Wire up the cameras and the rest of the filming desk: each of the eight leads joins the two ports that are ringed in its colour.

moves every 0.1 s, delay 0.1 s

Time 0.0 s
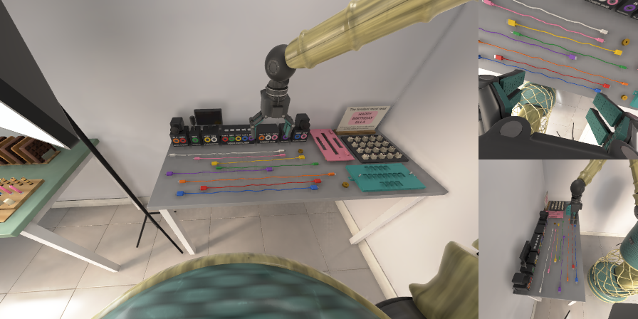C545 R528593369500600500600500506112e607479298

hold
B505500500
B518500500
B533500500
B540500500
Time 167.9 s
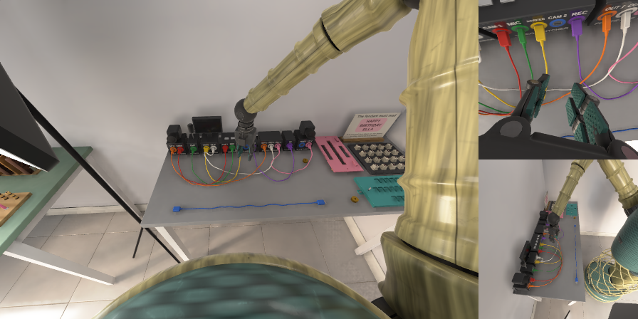C545 R510636386502600507592501460042e571494329

R550505466500524499500e503476474
R550505466500524498500e500478475
R550504466500524498500e498479477
R550504466501524498500e497481478
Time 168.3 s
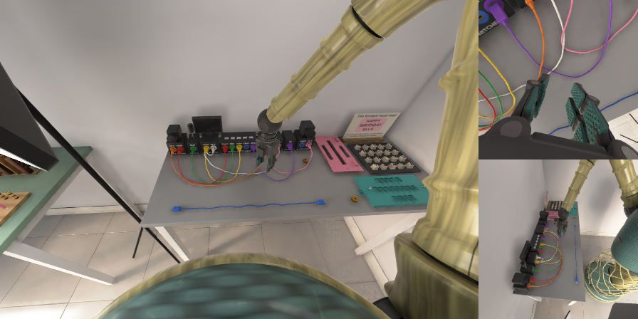C545 R532638371506600506571500430042e573482317

R551505466500524498500e496483480
R550505466500524498500e495486483
R550504467500524498500
R550505466500524498500
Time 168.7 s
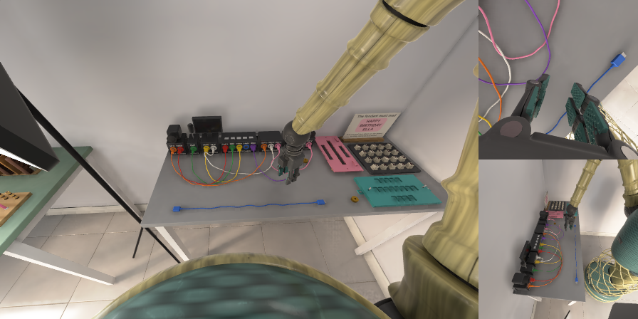C545 R554641356509599505541501409042e572475308

R549506467500523498500
R543508471500519498500e499498496
R535510477500515498500
R525512484499508499500
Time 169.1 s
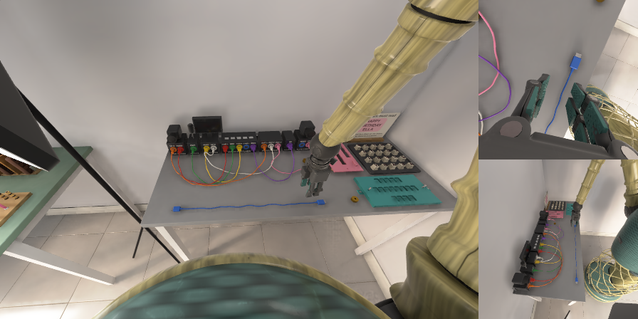C545 R574644343511599502510501401042e572472304

R515510490499502499500
R508507494
R503503497
hold
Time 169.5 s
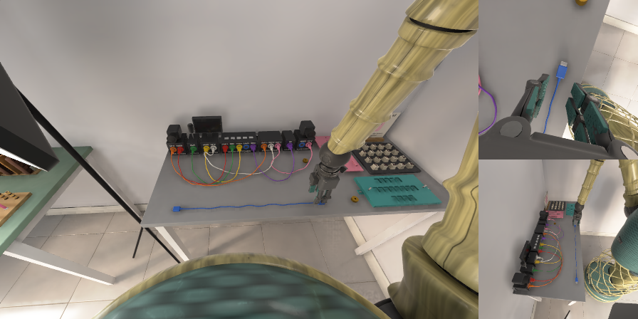C545 R581647339512599501506500400042e572474307

R500500500
hold
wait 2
R500509501500500500486
R501518501
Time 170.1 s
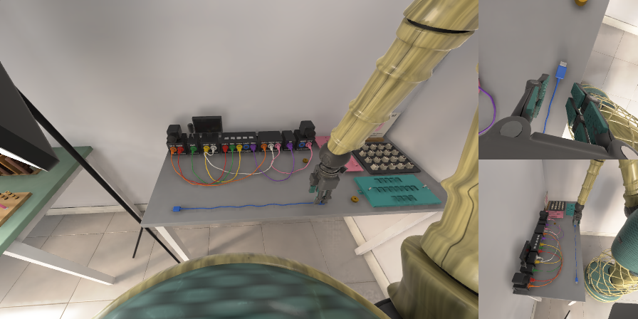C545 R581647339513599501506500400042e572474307

R502521501
R502519500
R502514499
R501509500
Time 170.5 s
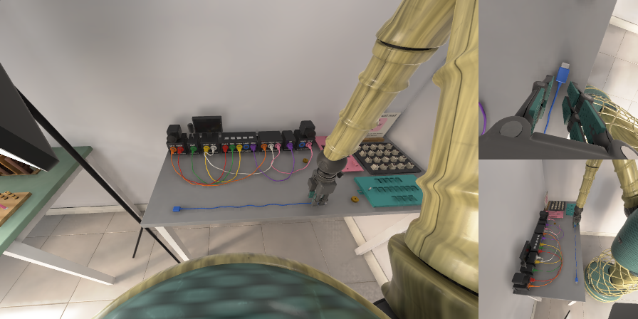C545 R582656339512599500506500400028e567481316

R500505500
hold
R500500500
R500500500500500500472
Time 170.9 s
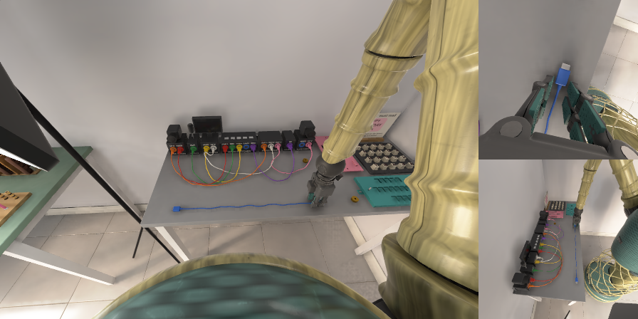C545 R582659339512599501506500400028e565483319

hold
hold
hold
hold
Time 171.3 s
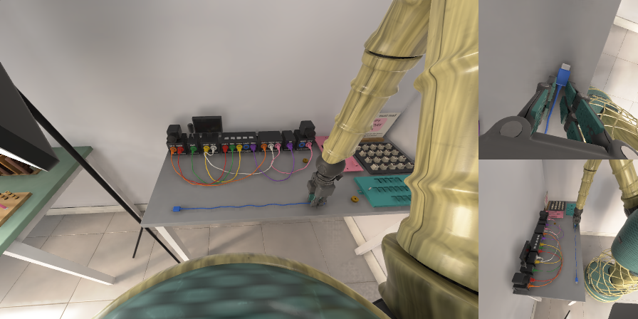C545 R582659339512599501506500400019e565483319

hold
R500488502
R500476505
R501469510500499500500e531478467
R502468515500496500500e536481467
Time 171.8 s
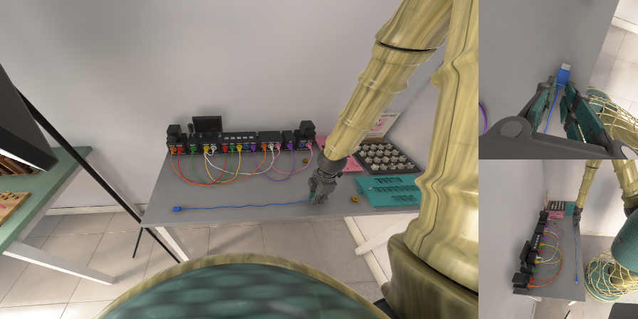C545 R582654340513599501506500400019e569479314

R503476524500488500500e535490476
R503486530500479500500e533500489
R504492535500475500500
R505494537500474500500
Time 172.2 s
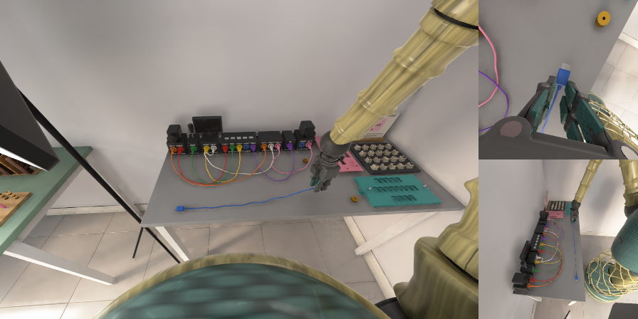C545 R583643350512599503524500403019e584475304

R505495537500473500500
R504495537501473500500e540517500
R504495538501474500500
R504495538500474500500
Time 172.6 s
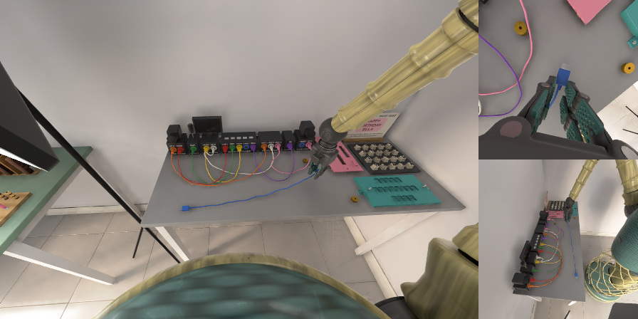C545 R585640366510599507561500420019e602481304

R504494537500474500500
R504494537501474500500e536525502
R504495537501474500500
R505495537501474500500
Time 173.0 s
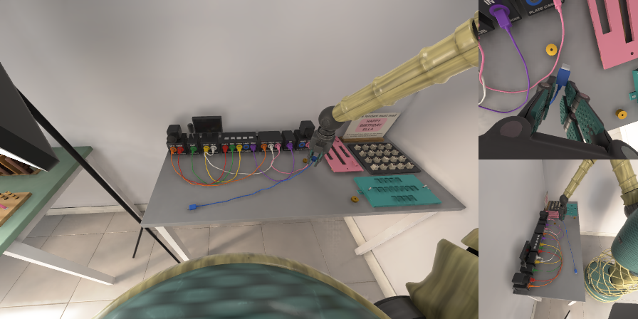C545 R587638383506599510587499450019e618491305

R504495537500474500500
R503496535501474500500e525530508
R502502529501477500500
R503509523501481500500
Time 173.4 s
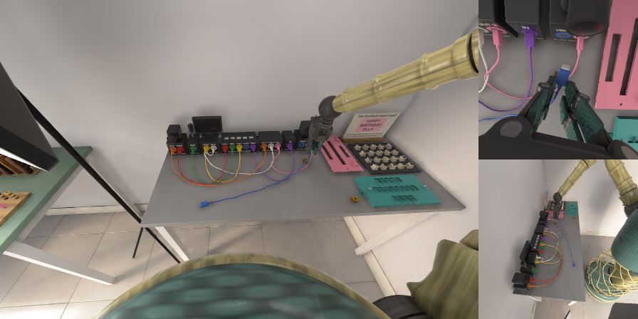C545 R589636399502599512599499488019e630504308

R501518518501489500500
R500525513
R500524508
R499518504500500500500e499511510
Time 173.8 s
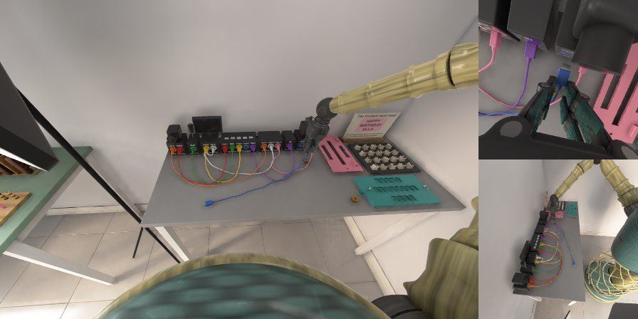C545 R590643408499599512600500506019e631513315

R499510501
R500504500
R499501499
R499500499
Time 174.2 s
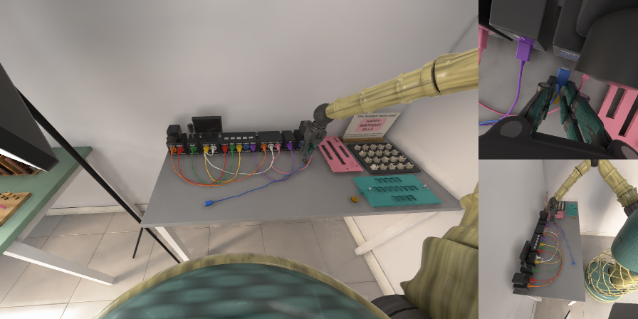C545 R590649409499599512600500506019e631516318

hold
hold
hold
R499499503
R499499506
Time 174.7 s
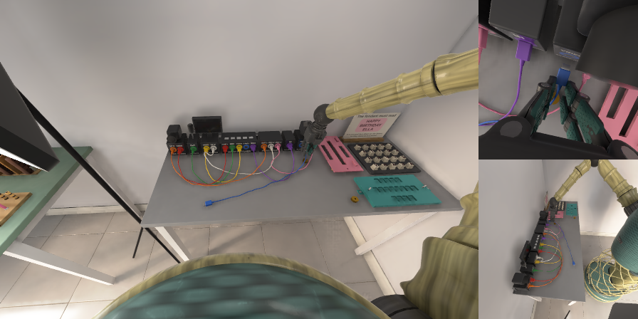C545 R590649409499599512600500506019e631516318

R499500508
R499500509
R499499508
R499500505
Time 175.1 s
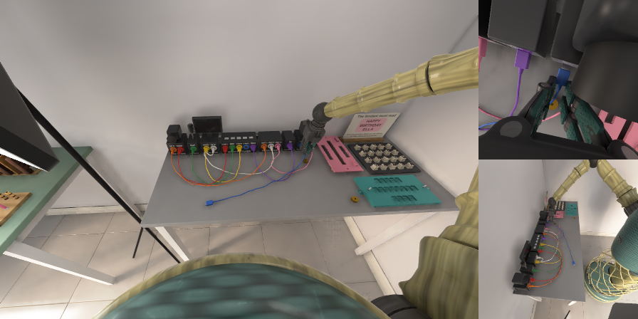C545 R589649413499599512600500506019e630517320

R499500506
R499501507
R499501506
hold
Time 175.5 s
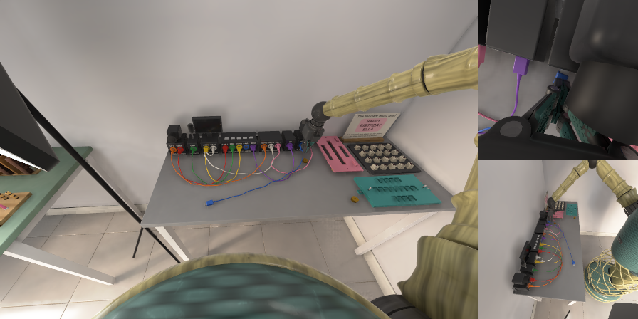C545 R589649415499599512600500506000e629518321

hold
R500499500
R500498499503500500540
R500492496512500500500
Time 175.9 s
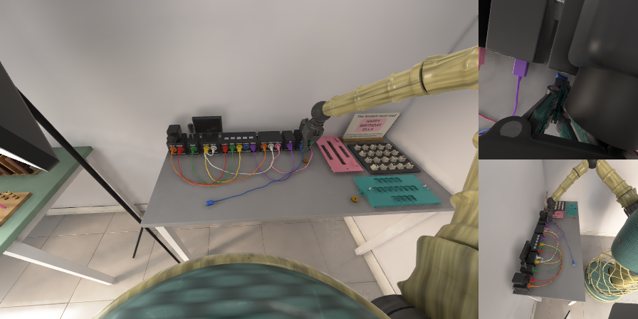C545 R589649416499599513600500506000e629519321

R499489492517500501500
R499491490516500501500e491472485
R500497492513500500500
R501500494511500500500e471473499
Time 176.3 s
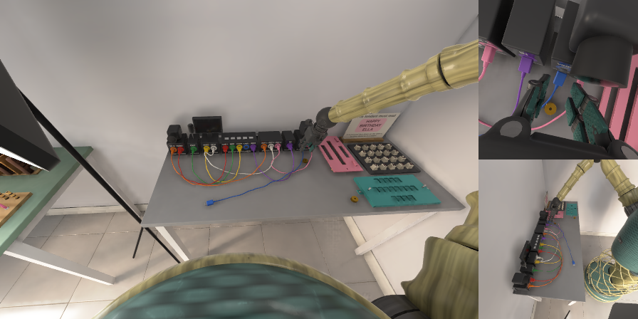C545 R589646413498594535600500506040e627509316

R500499492510500501500e471476500
R499498490509500501500e489488496
R499500491507500500500e515503491
R501502494506500500500e537517486
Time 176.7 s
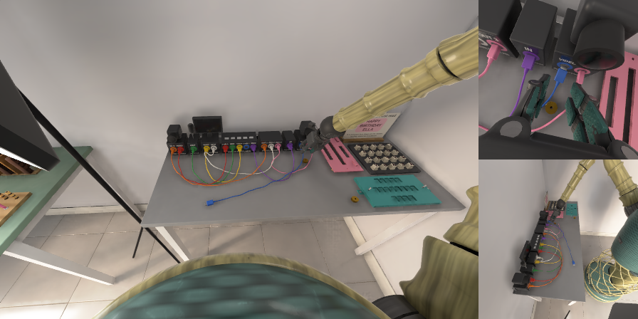C545 R590645409497588548600500506040e618499315

R501501497506501501500e539520486
R500500498504500501500
R499499499502500500500
R498499499
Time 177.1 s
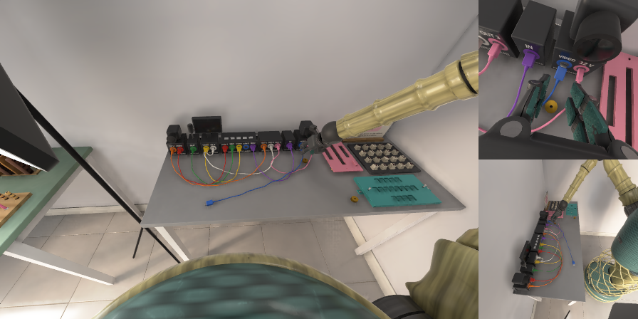C545 R589646408497584554600500506040e630506310

hold
hold
hold
hold
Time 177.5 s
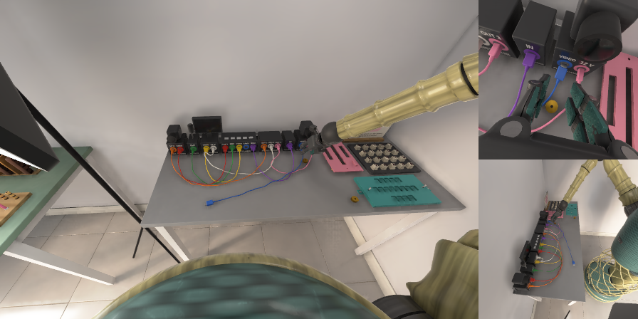C545 R589646408497584554600500505040e632507309

hold
R499503503496502503489
R499507506493504505500
R497509510494504505500
